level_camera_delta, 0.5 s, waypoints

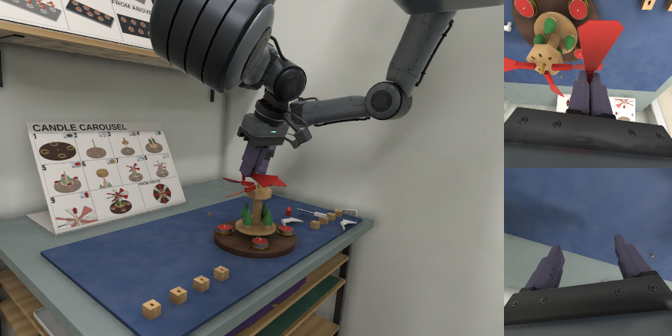R 47 233 1095, -17 98 1, -7 0 -100, 74. L 3 141 710, -26 92 28, -73 -1 -68, 7. Base. Camera 1203, 1 19 98, 100 -7 0

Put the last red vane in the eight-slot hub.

R500500500 L557511565495483493493 B500500500
